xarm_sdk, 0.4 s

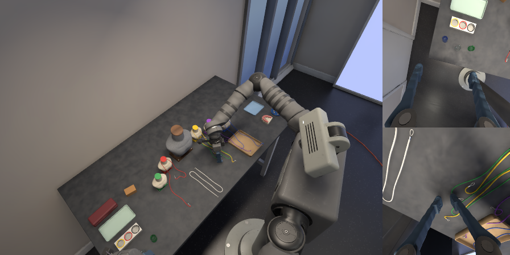R 438 -153 872, -18 2 -98, 52 -85 -11, 22. L 451 544 1068, 17 -3 -98, -15 -99 0, 124. Camera 158 538 1999, 37 -55 -75, -87 -49 -7
right.set_servo_cartesian([438.4, -153.0, 872.4, -173.4, 7.9, 32.4])
right.set_gripper_position(151)
left.set_servo_cartesian([451.1, 544.4, 1068.0, -179.9, -10.2, -8.9])
left.set_gripper_position(850)

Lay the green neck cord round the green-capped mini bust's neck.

right.set_servo_cartesian([429.6, -150.7, 863.8, -173.0, 8.0, 29.7])
left.set_servo_cartesian([451.0, 544.4, 1067.9, -179.8, -10.1, -8.9])
